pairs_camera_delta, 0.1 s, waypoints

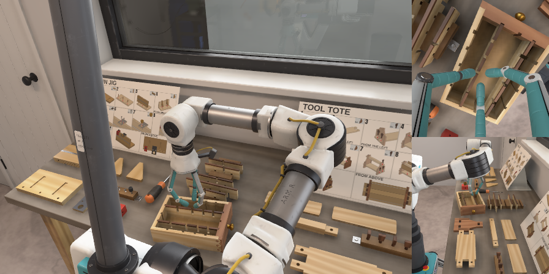R -43 201 1048, 10 82 56, -32 56 -76, 20, tips 0 -16 200, 14 8 200, -14 9 199. Base. Camera 831, -9 -83 -55

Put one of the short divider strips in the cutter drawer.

position x=+15 y=-26 z=+36 rotation rx=-0.3 ry=+2.2 rz=+2.0 grip=+1 thumb thumb_x=+0 thumb_y=+0 thumb_z=+0 index index_x=+0 index_y=+0 index_z=+0 middle middle_x=+0 middle_y=+0 middle_z=+0 | base forward=+0 left=+0 turn_left=+0.0
